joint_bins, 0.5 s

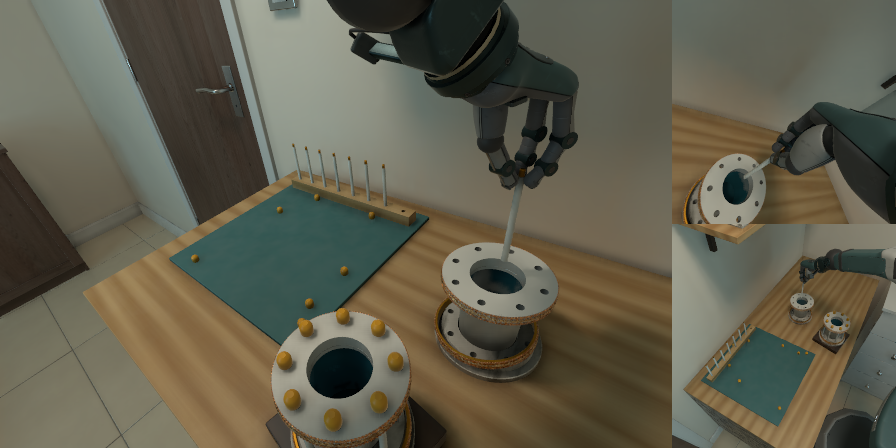R joints 20 33 85 16 2, 719 -216 252, 16 -3 -99, 92 -36 16, 0, tips 16 37 124, 21 52 125, 4 53 125. Torso joints 619. Base. Camera 403 -362 425, 44 70 -57, 79 -61 -13

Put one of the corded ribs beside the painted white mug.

131 155 88 144 128 0 128 128 128 128 128 128 128 128 128 128 128 128 128
